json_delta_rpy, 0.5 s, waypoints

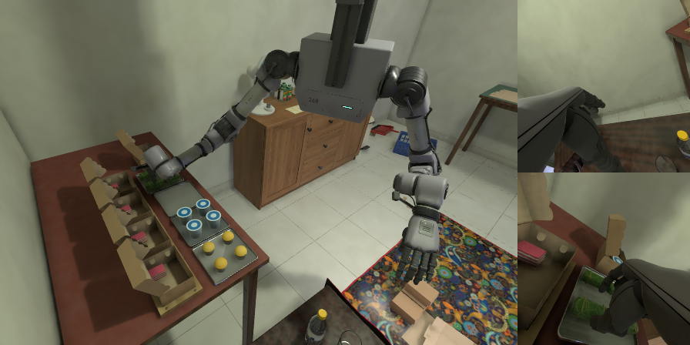R 367 -651 856, -6 -12 -99, -61 -78 14, 24, tips 15 19 125, 23 74 125, 5 43 74, -11 40 66, -27 38 60. L 419 340 956, 18 0 -98, -98 0 -18, 96, tips 15 12 123, 26 -105 124, 5 -106 125, -16 -106 122, -40 -102 103. Base. Camera 1015 141 1583, -74 -32 -59, -43 90 5

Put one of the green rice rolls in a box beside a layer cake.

{"right": {"position": {"x": -0.3, "y": 2.2, "z": -23.3}, "rotation": {"roll": 0.0, "pitch": 0.0, "yaw": -0.5}, "grip": 0.17, "thumb": {"thumb_x": 0.0, "thumb_y": 7.0, "thumb_z": 0.0}, "index": {"index_x": 0.0, "index_y": -4.1, "index_z": 0.0}, "middle": {"middle_x": 0.0, "middle_y": 0.1, "middle_z": 0.0}, "ring": {"ring_x": 0.0, "ring_y": 0.1, "ring_z": 0.3}, "little": {"little_x": 0.0, "little_y": 0.1, "little_z": 0.0}}, "left": {"position": {"x": 0.1, "y": 0.0, "z": 0.0}}}
